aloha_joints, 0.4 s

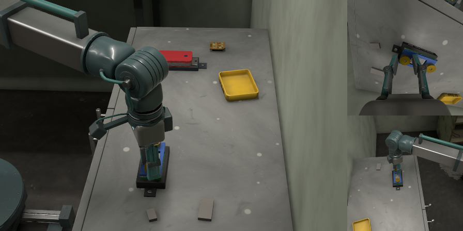R joints 39 89 178 178 0 -89 127, 687 -511 854, 0 0 -100, -24 97 0, 36. Torso joints 601. Base. Camera 697 -1208 1566, 4 76 -64, 100 -8 -3
[0.676, 1.560, 0.178, 0.178, 0.001, -1.560, 2.223, 0.37, 0.601, 0.000, 0.000, 0.000]

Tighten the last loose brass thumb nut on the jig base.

[0.676, 1.625, 0.179, 0.179, 0.001, -1.626, 2.223, 0.37, 0.601, 0.000, 0.000, 0.000]
